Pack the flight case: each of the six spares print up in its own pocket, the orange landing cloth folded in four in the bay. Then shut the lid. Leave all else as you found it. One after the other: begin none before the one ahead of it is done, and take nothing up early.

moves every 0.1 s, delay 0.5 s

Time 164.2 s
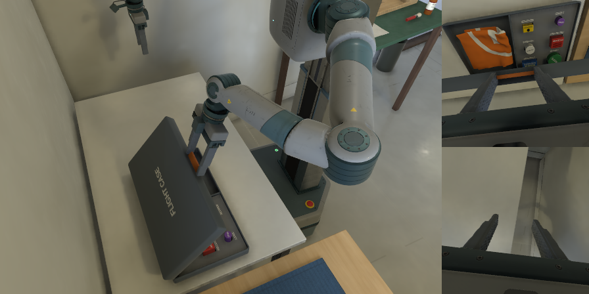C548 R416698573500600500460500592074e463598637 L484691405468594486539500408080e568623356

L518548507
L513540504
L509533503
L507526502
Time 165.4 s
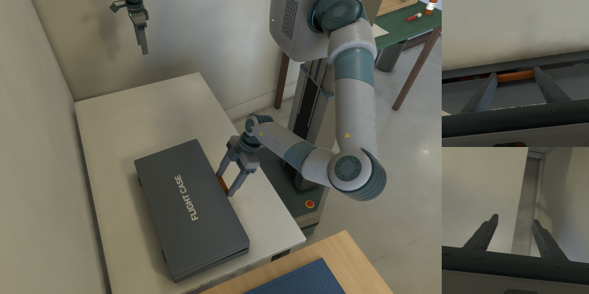C548 R416698573500600500460500592074e463598637 L505732413461591484539500408080e578644359

L502505500
L502505500
hold
hold
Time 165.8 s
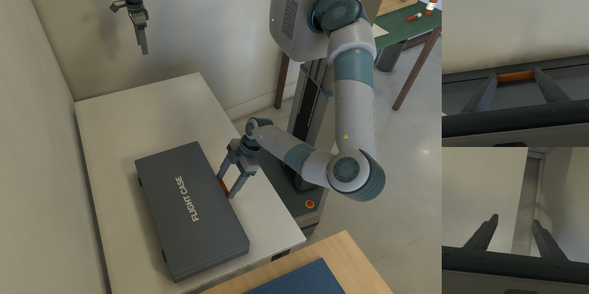C548 R416698573500600500460500592074e463598637 L505735414461591484539500408080e578645360

L502505500500500499532
hold
L499501499
L500496499
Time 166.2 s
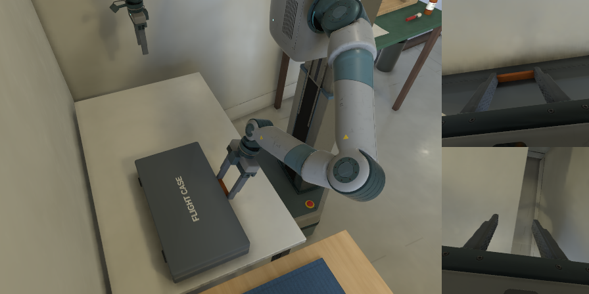C548 R416698573500600500460500592074e463598637 L505736414461591484539501408080e578646360

L502489500
L505480500
L512467499501500498500e507480493
L519458495502500496500e516470489
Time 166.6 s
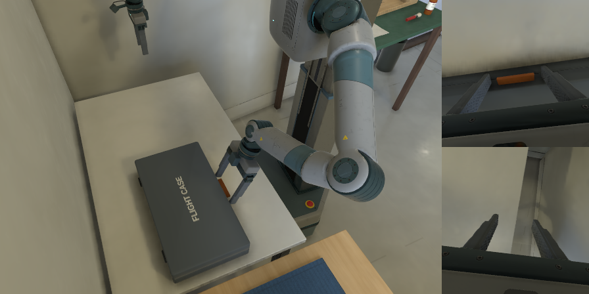C548 R416698573500600500460500592074e463599637 L505738414462591484539500408112e578646360

L528459481503500492500e527458487
L535466468505500487500
L539473457507500484500
L540477453508500482500
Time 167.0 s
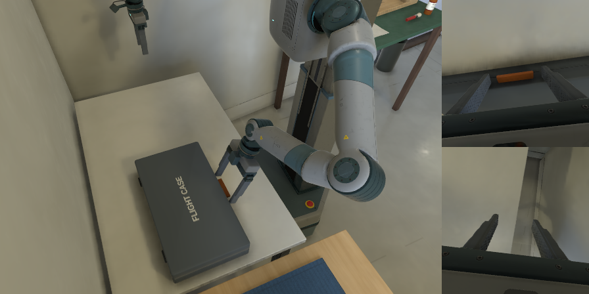C548 R416698573500600500460500592074e463598637 L506735413462591484539500408112e579645360

L541478452509500481500
L539479454508500482500
L534481461507499484500
L527485470506499487500
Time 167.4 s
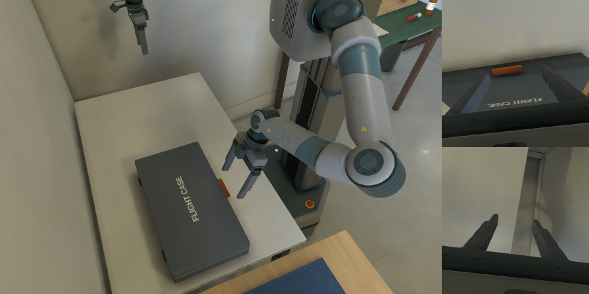C548 R416698573500600500460500592074e463598637 L513723409469594487539500408112e587633356

L518491482
hold
hold
L501499500
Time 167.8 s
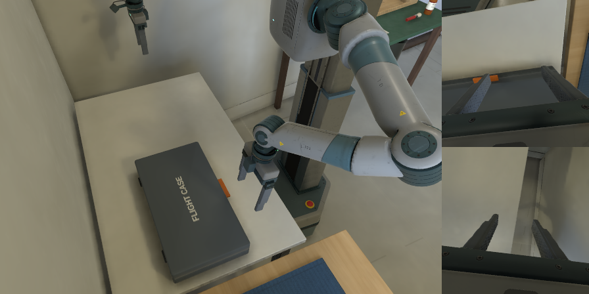C548 R416698573500600500460500592074e463598637 L526716393489599496539500408112e602620355

hold
hold
hold
hold
